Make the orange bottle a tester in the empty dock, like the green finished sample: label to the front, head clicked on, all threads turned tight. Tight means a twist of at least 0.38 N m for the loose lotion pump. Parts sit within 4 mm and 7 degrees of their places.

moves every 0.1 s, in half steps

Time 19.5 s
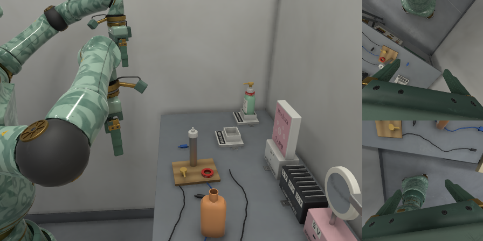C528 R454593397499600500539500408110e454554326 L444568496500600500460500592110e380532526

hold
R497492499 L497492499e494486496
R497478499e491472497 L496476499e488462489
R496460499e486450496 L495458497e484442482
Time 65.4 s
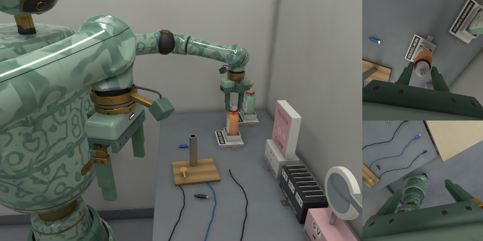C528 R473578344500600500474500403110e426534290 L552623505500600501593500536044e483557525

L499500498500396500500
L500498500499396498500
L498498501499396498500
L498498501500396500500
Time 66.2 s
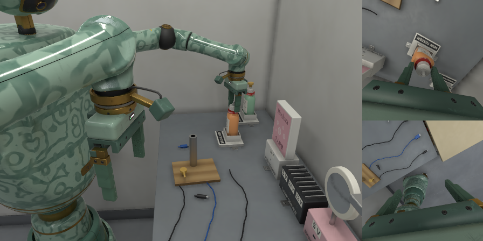C528 R473578344500600500474500403110e426534290 L552623505500600500462499593044e484552524

L498500501499396498500
L498498501500396500500
L499498498500396500500
L499500498501396497500e504482494
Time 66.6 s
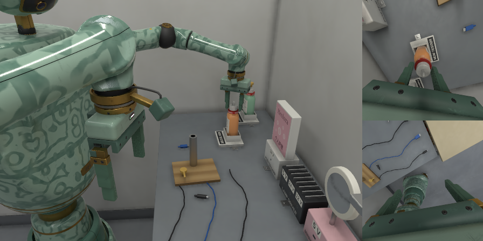C528 R473578344500600500474500403110e426534290 L552623505500600500408500538044e484551523

L498500501501402497500
L498498501500412500500
L498498501500430500500
L500498500500450500500
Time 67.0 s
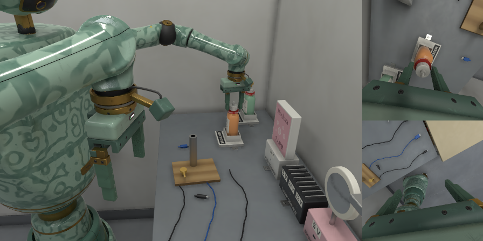C528 R473578344500600500474500403110e426534290 L552623505500600500402500479044e484548523

L498498501500474500500
hold
hold
L500500500500500500478
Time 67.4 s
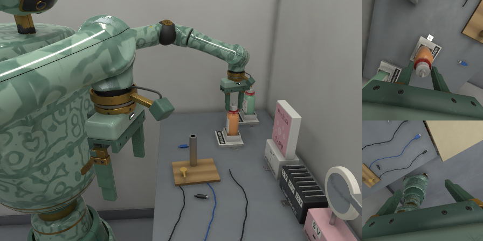C528 R473578344500600500474500403110e426534290 L552623505500600500404500472044e484547523

hold
hold
hold
hold
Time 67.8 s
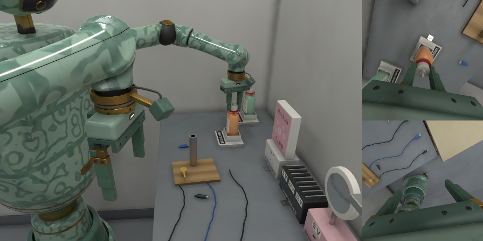C528 R473578344500600500474500403110e426534290 L552623505499600500404500472032e484548522

hold
hold
hold
hold
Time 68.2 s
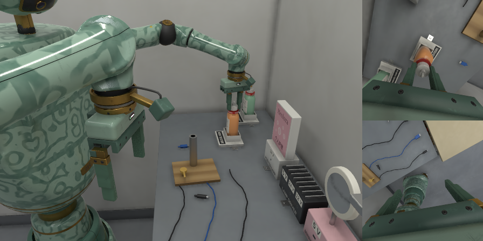C528 R473578344500600500474500403110e426534290 L552623505499600500404500472032e484548522

hold
L498500501500526500500
L498500501500556500500
L501500502500580500500
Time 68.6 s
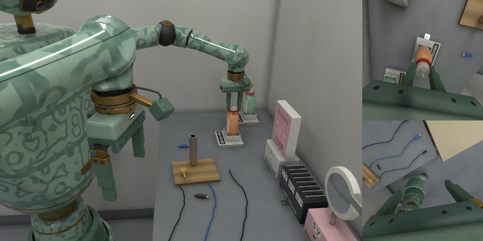C528 R473578344500600500474500403110e426534290 L552623505500600500400500500032e484548523

L501500502498596501500
L500500500498604501500
L500500500500604500500e499506503
L500500500500604500500
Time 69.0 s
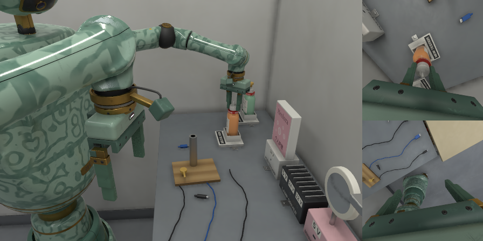C528 R473578344500600500474500403110e426534290 L552623505500600500429500570032e484551524

L500500500498606501500
L500500500498606501500
L500502500500604500500
L498502501500604500500
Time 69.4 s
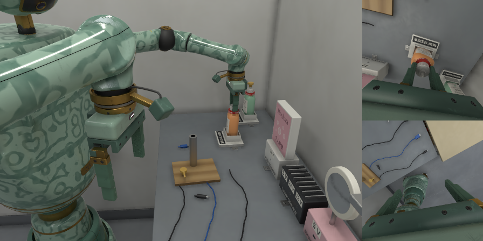C528 R473578344500600500474500403110e426534290 L552623505500600500500500600032e483553524

L498502501500606500500e499504503
L500502500501606502500
L500502500501604502500
L500502500501604502500
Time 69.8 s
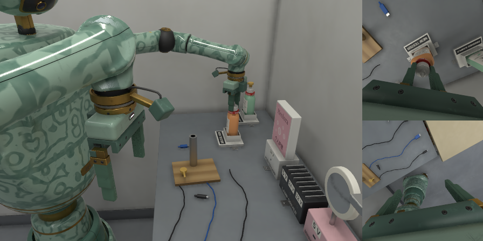C528 R473578344500600501474500403110e426534290 L552623505500600500572500570032e483555525

L498502501500606500500
L498502501500606500500
L500502500501602502500
L500502500501590502500e499502498
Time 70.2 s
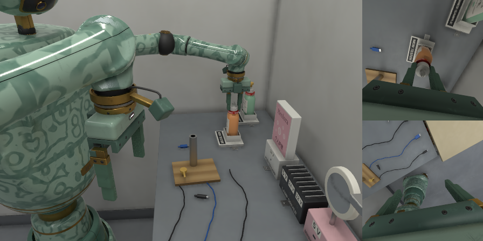C528 R473578344500600500474500403110e426534290 L552624505500600500600500499032e483558525

L498502501500576500500
L498502501500562500500
L500502500502550499500
L500500500502538499500
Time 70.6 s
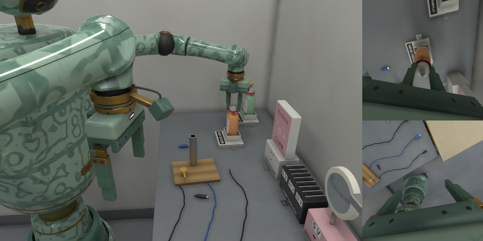C528 R473578344500600500474500403110e426534290 L551624505500600500590500457032e482558525

L500500500503530501500
L501502502500528500500
L501502502500528500500
L500500500502526499500
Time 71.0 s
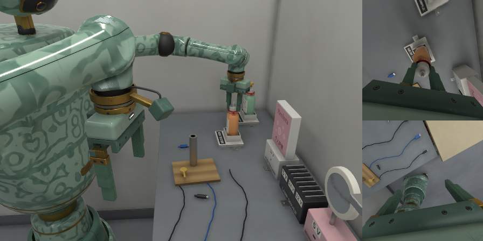C528 R473578344500600500474500403110e426534290 L552624505500600499579500438032e482559525

L500500500502526499500
L500500500500528500500
L499500503500528500500
L500500500502528499500
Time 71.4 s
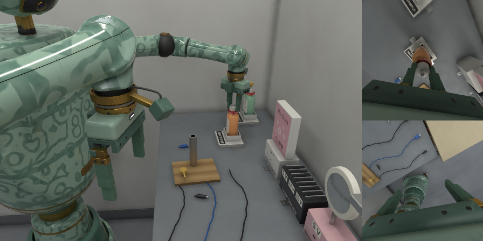C528 R473578344500600500474500403110e426534290 L552624505500600499564500424032e482560525

L500500500502528499500
L500500500502528499500
L500502500500526500500
L500502500500522500500
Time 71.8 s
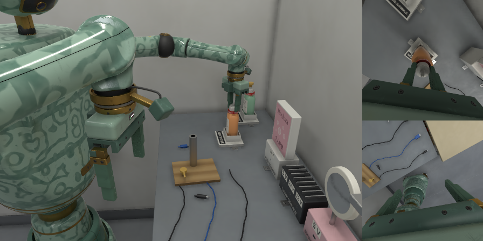C528 R473578344500600500474500403110e426534290 L552624505500600500550500413032e482560525

L500500500500500500500
hold
hold
hold
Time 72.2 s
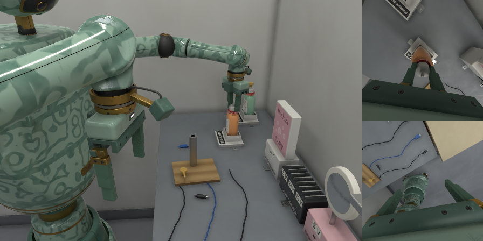C528 R473578344500600500474500403110e426534290 L552624505500600500551500414032e482560525

hold
hold
hold
hold
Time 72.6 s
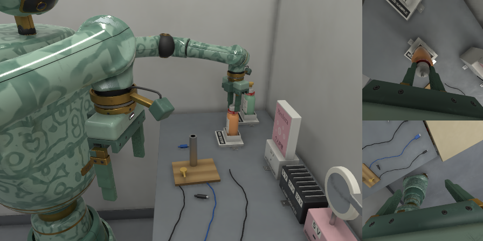C528 R473578344500600500474500403110e426534290 L552624505500600500551500414032e482560525

hold
L500500500500492500500
L500500500500486500500
L500500500501488497500
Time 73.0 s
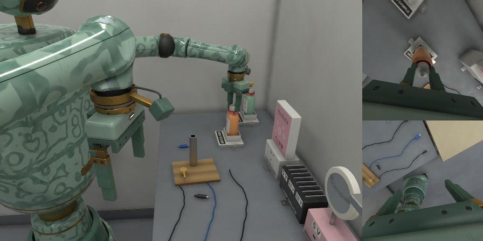C528 R473578344500600500474500403110e426534290 L552624505500600499556500417032e482560525

L498500501501490497500
L499500503
hold
hold
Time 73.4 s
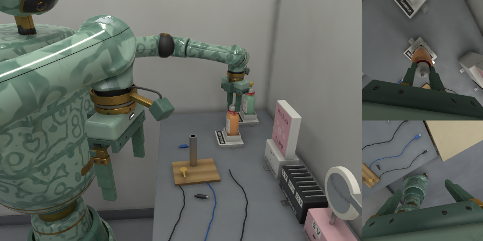C528 R473578344500600500474500403110e426534290 L552624505500600499559499419032e482560525

hold
L500498500502500499518
hold
hold
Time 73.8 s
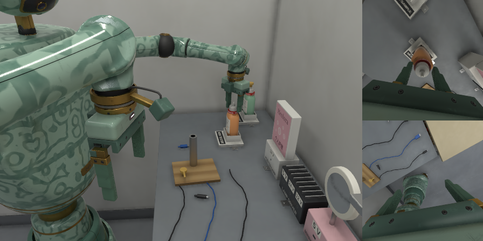C528 R473578344500600500474500403110e426534290 L552624505500600500559500419050e482560525

L498500501500500500500
L498488501
L500468500
L496446495500498500500
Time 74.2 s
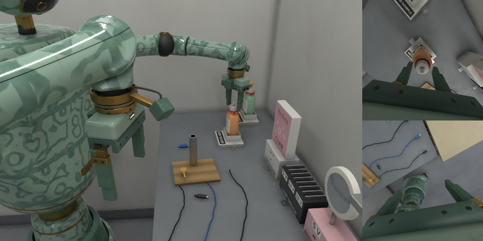C528 R473578344500600500474500403110e426534290 L552619505500600500559500419050e482559526

L490432489500492500500
L476438470500482500500
L454458443500474500500
L441478427501468502500
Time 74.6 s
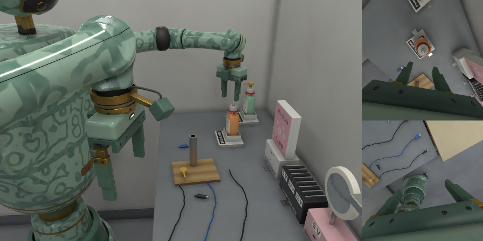C528 R473578344500600500474500403110e426534290 L545608497501600500571499429050e479554529

L435490422501464502500
L433496421498464501500e496484506
L432498419498464501500
L432502419499464503500
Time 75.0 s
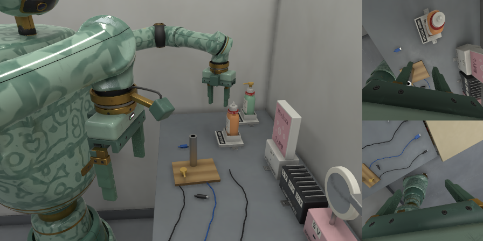C528 R473578344500600500474500403110e426534290 L530607480501600501587499451050e478551531

L434506418499464503500
L435508420501466502500
L435510420501466502500
L434512418498464501500
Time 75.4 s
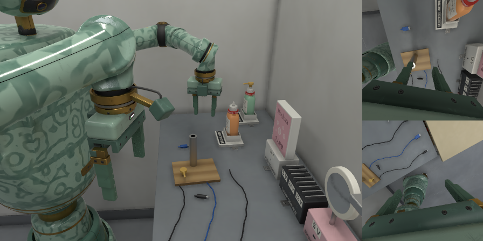C528 R473578344500600500474500403110e426534290 L516609463501600501597500475050e481550527

L434516418498464501500
L435520420498464501500
L436526424499464503500
L446542435499470503500
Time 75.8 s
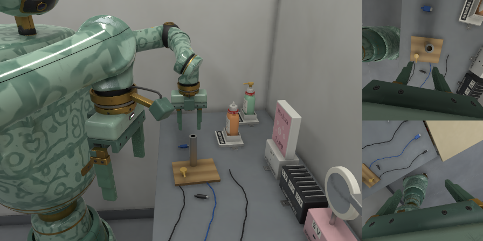C528 R473578344500600500474500403110e426534290 L502614446500600501600500502050e488549518

L460566454500476500500
L475584474500484500500
L489596491
L496592499498498501500
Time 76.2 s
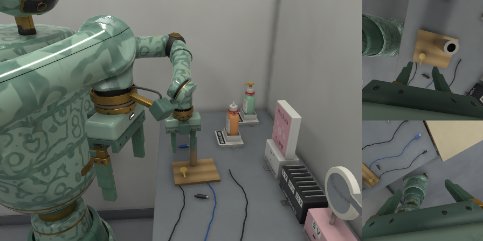C528 R473578344500600500474500403110e426534290 L498633441500600502599500512050e492558511

L498580501
L501562502
L499544503
L498528501
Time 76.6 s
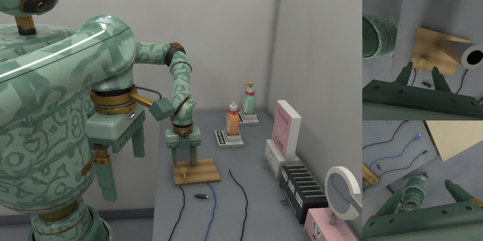C528 R473578344500600500474500403110e426534290 L498645441499600501599500512050e492566509

L500516500
hold
L498502501
L498500501
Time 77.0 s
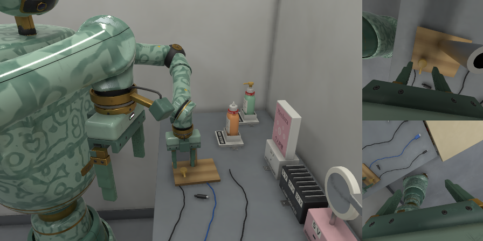C528 R473578344500600500474500403110e426534290 L498647441500600501599500512050e491568509

hold
hold
L497512503
L496526506
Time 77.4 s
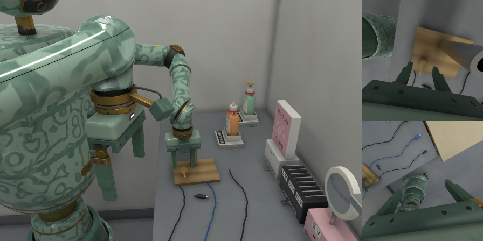C528 R473578344500600500474500403110e426534290 L498649442499600501599500512050e491568509

L497530505497500499500
L499528503
L498522501
L500514500
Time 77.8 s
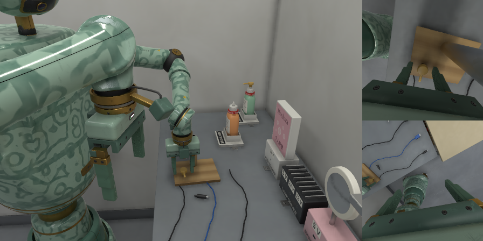C528 R473578344500600500474500403110e426534290 L498654442500600500599500512050e490572509

L500506500
L498502501
hold
L500500500500498500466
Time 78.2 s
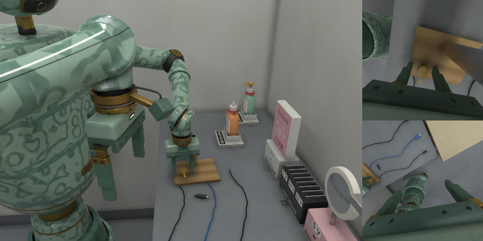C528 R473578344500600500474500403110e426534290 L497655442500600500599500513050e490573509

hold
L500498500500500500500
hold
hold
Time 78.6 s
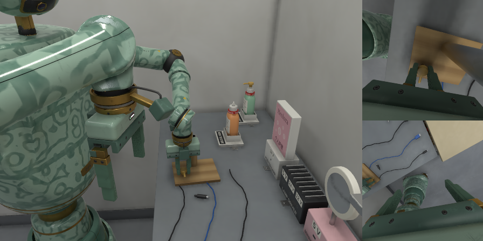C528 R473578344500600500474500403110e426534290 L498655442500600500599500513024e490573509

hold
hold
hold
L498488501
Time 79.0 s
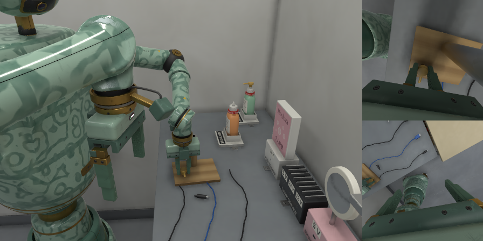C528 R473578344500600500474500403110e426534290 L498654442500600500599500513024e490572509

L498474501e504478501
L499454498
L499436498
L500414500
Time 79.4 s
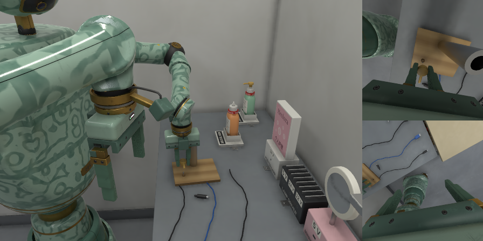C528 R473578344500600500474500403110e426534290 L497645442500600499599500513024e491566510

L500396500
L500390500501506502500
L506392506501514502500
L524408530503532501500
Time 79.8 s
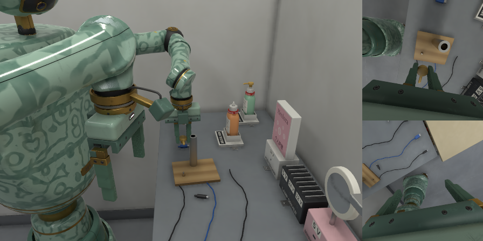C528 R473578344500600501474500403110e426534290 L499620443500600499600500505024e490553514

L545428555503548501500
L559448573500558500500
L567464584500560500500
L568474587500560500500
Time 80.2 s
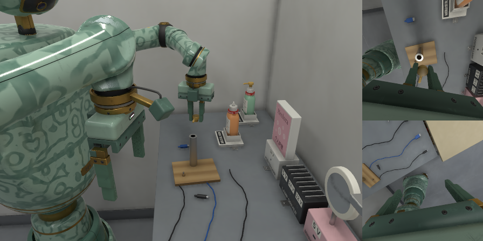C528 R473578344500600501474500403110e426534290 L512609459500600499593500462024e483550525

L570480587502562499500
L570486587502562499500
L570490587502560499500
L570492589501560497500
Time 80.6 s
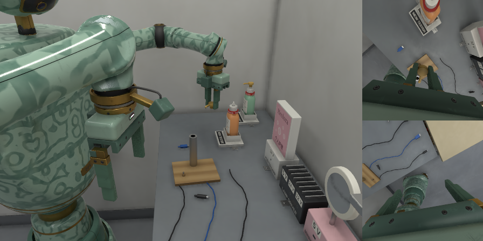C528 R473578344500600501474500403110e426534290 L527606478499600500566500425024e478552530

L569496589501560497500
L569500589500560500500
L568504587500560500500
L560508575501552497500
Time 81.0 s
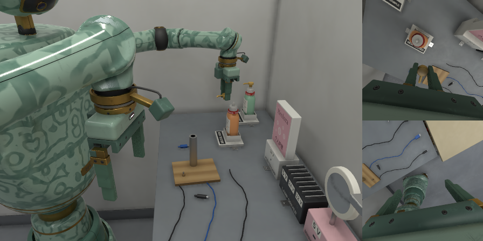C528 R473578344500600500474500403110e426534290 L542607496499600499527499404024e478554530

L549510560501542497500
L535512543501532497500
L521514527501522497500
L511512515502512499500
